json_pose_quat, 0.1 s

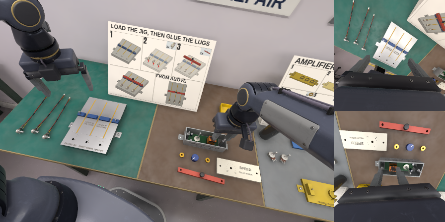R 478 -237 94, 0 0 -100, -37 93 0, 38. L 361 260 203, 0 0 -100, 62 -78 0, 110. Base. Camera 178 -111 575, 54 16 -83, 40 -91 8
{"right": {"position": [0.478, -0.237, 0.094], "rotation": [0.001, 0.188, -0.982, 0.002], "gripper": 0.038}, "left": {"position": [0.361, 0.260, 0.203], "rotation": [0.001, 0.944, 0.329, 0.002], "gripper": 0.110}, "base": [0.000, 0.000, 0.000]}

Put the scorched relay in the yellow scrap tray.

{"right": {"position": [0.485, -0.220, 0.090], "rotation": [0.000, 0.120, -0.993, 0.002]}, "left": {"rotation": [0.001, 0.944, 0.329, 0.001]}}
